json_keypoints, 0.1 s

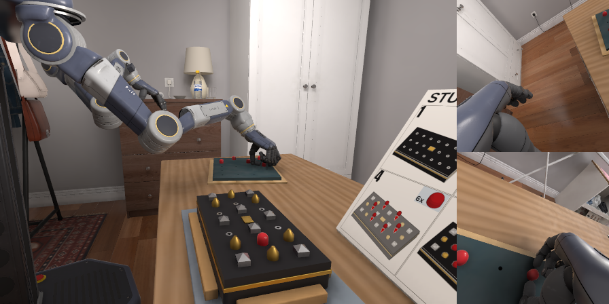R 667 -278 12, 0 1 -100, 68 -73 0, 12, tips 18 27 107, 18 66 107, 6 44 75, -10 40 66, -21 39 60. L 401 175 194, 0 -1 -100, -100 0 0, 96, tips 15 12 123, 21 -106 124, 4 -106 125, -13 -107 122, -28 -104 102. Base. Camera 108 -942 248, 51 83 -21, 85 -52 0
{"right": {"points": [666.4, -278.5, 131.7, 655.8, -266.1, 11.7, 677.8, -289.8, 11.7], "thumb": [17.6, 27.4, 106.6], "index": [17.8, 66.0, 107.4], "middle": [6.1, 43.7, 74.5], "ring": [-9.5, 39.9, 66.3], "little": [-21.0, 39.3, 59.5]}, "left": {"points": [400.9, 176.5, 314.2, 343.4, 175.1, 194.0, 459.4, 174.7, 194.5], "thumb": [15.1, 12.0, 123.1], "index": [21.1, -105.7, 124.2], "middle": [4.0, -106.2, 125.3], "ring": [-12.5, -106.9, 121.5], "little": [-28.1, -104.4, 102.2]}, "base": [0.0, 0.0, 0.000]}

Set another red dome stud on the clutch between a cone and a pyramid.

{"right": {"points": [666.2, -278.9, 130.5, 656.0, -266.9, 10.5, 676.9, -289.5, 10.4], "thumb": [17.7, 30.0, 106.6], "index": [17.8, 64.1, 108.0], "middle": [5.7, 43.3, 74.7], "ring": [-9.6, 40.4, 65.8], "little": [-20.8, 39.2, 59.8]}, "left": {"points": [401.0, 176.2, 314.2, 343.5, 174.9, 193.9, 459.5, 174.5, 194.5]}, "base": [0.1, -0.2, 0.000]}
